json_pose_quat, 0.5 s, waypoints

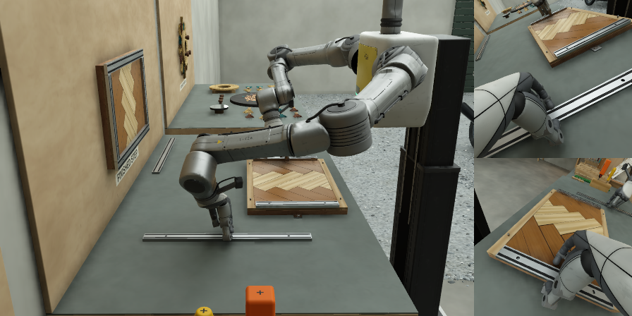R 363 -114 34, -28 -11 -95, 2 99 -12, 20, tips 15 25 122, 17 77 123, 7 47 77, -11 45 68. L 565 441 8, -23 12 -96, 4 99 12, 10, tips 17 -32 122, 18 -69 123, 7 -47 76, -11 -44 67. Base. Camera 533 1484 579, 1 -95 -32, -100 0 -2
{"right": {"position": [0.363, -0.114, 0.034], "rotation": [0.142, -0.017, -0.988, 0.060], "gripper": 0.020, "thumb": [0.015, 0.025, 0.122], "index": [0.017, 0.077, 0.123], "middle": [0.007, 0.047, 0.077], "ring": [-0.011, 0.045, 0.068]}, "left": {"position": [0.565, 0.441, 0.008], "rotation": [0.119, -0.013, -0.991, -0.061], "gripper": 0.010, "thumb": [0.017, -0.032, 0.122], "index": [0.018, -0.069, 0.123], "middle": [0.007, -0.047, 0.076], "ring": [-0.011, -0.044, 0.067]}, "base": [0.000, 0.000, 0.000]}

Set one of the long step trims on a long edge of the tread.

{"right": {"position": [0.395, -0.123, 0.066], "rotation": [0.135, -0.066, -0.988, 0.033], "index": [0.018, 0.076, 0.123], "middle": [0.007, 0.047, 0.080], "ring": [-0.011, 0.043, 0.071]}, "left": {"position": [0.566, 0.441, 0.034], "gripper": 0.000, "thumb": [0.018, -0.045, 0.118], "index": [0.020, -0.058, 0.119], "middle": [0.007, -0.047, 0.070], "ring": [-0.011, -0.045, 0.062]}}
